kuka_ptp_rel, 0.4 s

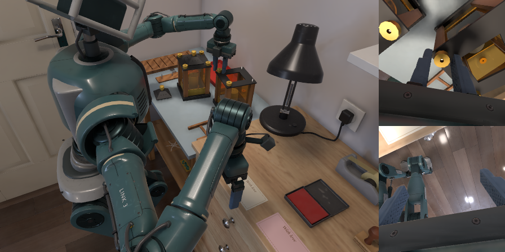R joints 113 91 -87 135 -72 109 -134, 269 -349 1033, 0 -1 -100, 0 -100 1, 110. L joints 81 46 -70 91 83 -103 82, 505 256 963, 0 0 -100, 64 -77 0, 30. Torso joints 360. Base. Camera 64 -730 1597, 22 71 -67, 95 -30 0

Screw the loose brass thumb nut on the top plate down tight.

R: PTP_REL {A1 0.04, A2 0.00, A3 0.04, A4 -0.01, A5 0.05, A6 0.05, A7 0.01}
L: PTP_REL {A1 -1.12, A2 -0.18, A3 1.71, A4 -0.02, A5 -0.64, A6 -0.76, A7 49.36}
